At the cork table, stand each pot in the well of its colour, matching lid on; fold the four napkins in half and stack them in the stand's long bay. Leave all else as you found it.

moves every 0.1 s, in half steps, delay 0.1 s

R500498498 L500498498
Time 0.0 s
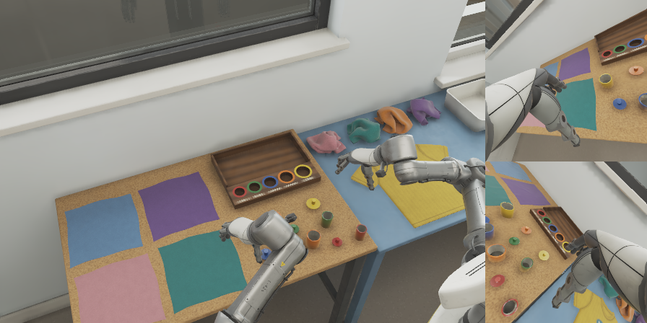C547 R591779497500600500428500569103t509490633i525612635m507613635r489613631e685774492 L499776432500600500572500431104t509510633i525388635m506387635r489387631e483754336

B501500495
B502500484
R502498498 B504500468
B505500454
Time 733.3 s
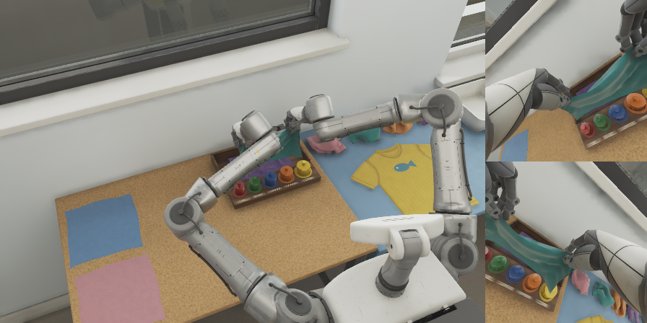C547 R544770541500600500464500593000t522570627i525583635m506569634r489574631e635695484 L502770526500600500537500407000t521436630i527424636m506418634r489424632e459749435

Rt500513491 Lt502480488
Rt500513492 Lt502480488
Rt500513492 Lt502480488
Rt500513492 Lt502480488
Rt500513492 Lt502480488
Rt500513492 Lt502480488
Rt500513492 Lt502480488
Rt500513492 Lt502480488
Rt500513492 Lt502480488
Rt500513492 Lt502480488
Rt500513492 Lt502480488
Rt500513491 Lt502480488
Rt500513491 Lt502480488
R502500498t500513492 L502500498t502480488
R502502498t500513492 L500502498t502480488
R500508498t500513492 L500504500t502480488
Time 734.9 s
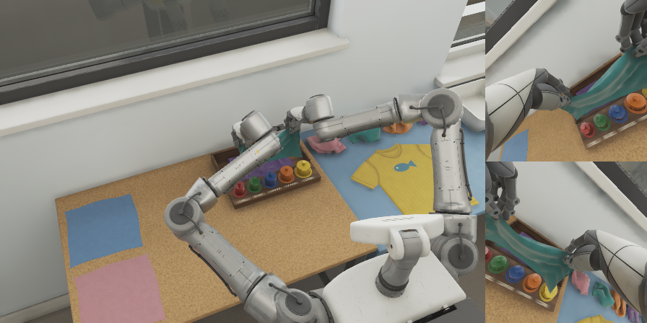C547 R544770541500600501464500593000t522570627i525582635m506569634r489574631e635695484 L502771526500600500537500407000t521436630i527424636m506418634r489424632e459749435

R500512496t500513492 L498508500t502480488
R500516496t500513492 L498512500t502480488
R500520496t500513492 L498516500t502480488
R500524494t500513492 L498518502t502480488
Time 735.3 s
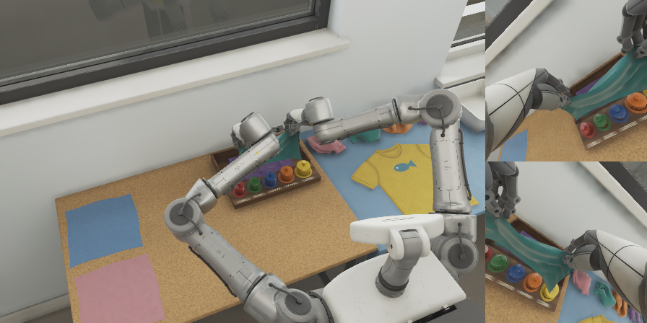C547 R544773541500600501464500593000t522570627i525582635m506569634r489574631e634696485 L501773527500600500537500407000t521436630i527424636m506418634r489424632e458750435

R500524494500498500500t500513492 L496518502t502480488
R500526496t500513492 L496518502t502480488
R500526496t500513492 L496518500t502480488
R498526496t500513492 L498518500t502480488
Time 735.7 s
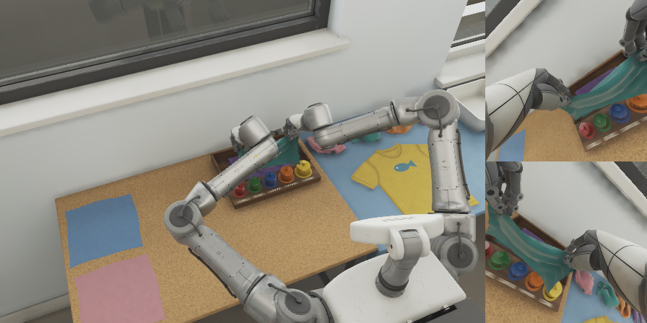C547 R544779540500600500463500593000t522570627i525583635m506569634r489574631e634698487 L500777527500600500537500407000t521436630i527424636m506418634r489424632e458753435

R500526494t500513491e488512508 L498518502t502480488
R500526496t500513491e488512508 L498520502t502480488
R500524496t500513492e490514510 L498520500500498500500t502480488
R500524498t500513492e492518510 L498520500t502480488
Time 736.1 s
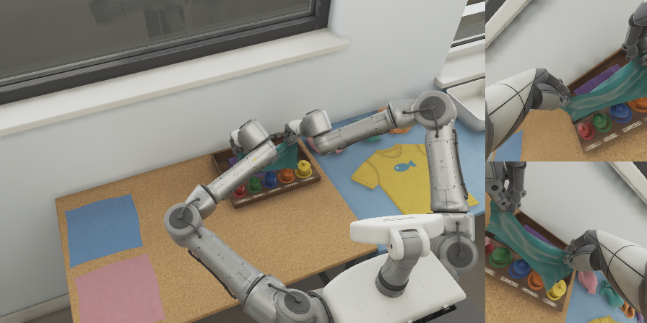C547 R543785540500600500463500593000t522570627i525582635m506569634r489574631e632701488 L500782528500600500537500407000t521436630i527424636m506418634r489424632e458755434

R502524500t500513492e492520512 L500518502t502480488
R502526500t500513492e492520512 L500518502t502480488
R500526498t500513492e492518512 L500518500t502480488
R500526498t500513492e492520512 L500520500t502480488
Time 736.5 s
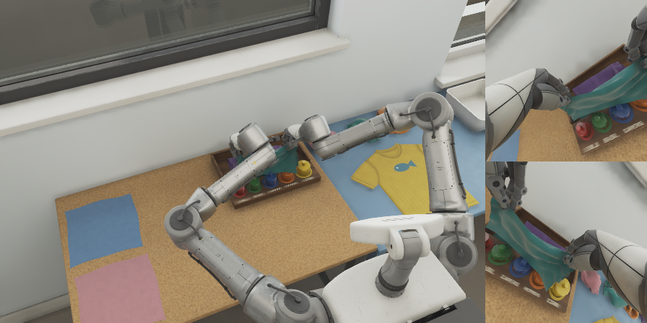C547 R543791540500600500463500593000t522570627i525582635m506569634r489574631e632703490 L499786529500600500537500407000t521436630i527424636m506418634r489424632e457758434

R502526500498500500500t500513492e492520512 L500518502t502480488
R500524504t500513492e490520510 L498516506t502480488
R498520508t500513492e488520510 L498514510t502480488
R498518512t500513492e488520510 L498514512t501480488
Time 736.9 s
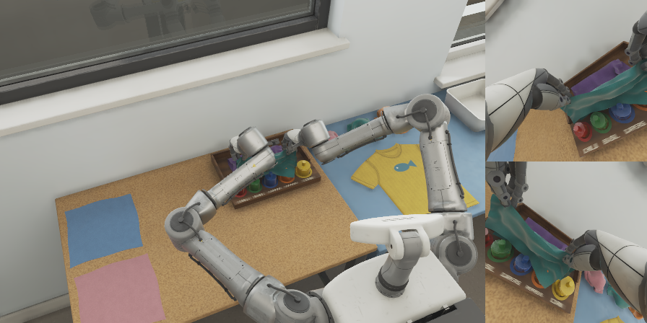C547 R543796541500600500463501593000t522570627i525583635m506569634r489574631e630707492 L499790530500600500537500407000t521436630i527424636m506418634r489424632e457760435

R496516516t500513491 L498512512t502480488
R496514518t500513491 L498512514t502480488
R496512518t500513492 L498512514t502480488
R496514518t500513492 L500512514t501480488
